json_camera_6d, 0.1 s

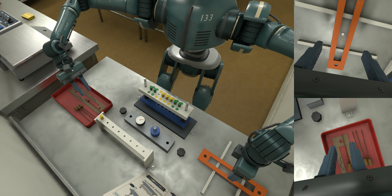R -281 -32 771, 40 77 49, -68 61 -40, 26. L 309 236 583, 4 58 81, -63 64 -43, 79. Base. Camera 730, -6 -59 -81
{"right": {"position": [-0.281, -0.032, 0.771], "rotation": [0.613, 0.176, -0.771, -0.682, 0.610, -0.403], "gripper": 0.026}, "left": {"position": [0.309, 0.236, 0.583], "rotation": [0.773, 0.495, -0.397, -0.633, 0.644, -0.429], "gripper": 0.079}, "base": [0.000, 0.000, 0.000]}

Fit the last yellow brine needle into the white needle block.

{"right": {"position": [-0.257, -0.017, 0.732], "rotation": [0.670, 0.264, -0.694, -0.668, 0.621, -0.409], "gripper": 0.026}, "left": {"position": [0.309, 0.236, 0.583], "rotation": [0.773, 0.495, -0.397, -0.633, 0.644, -0.430], "gripper": 0.079}, "base": [0.000, 0.000, 0.000]}
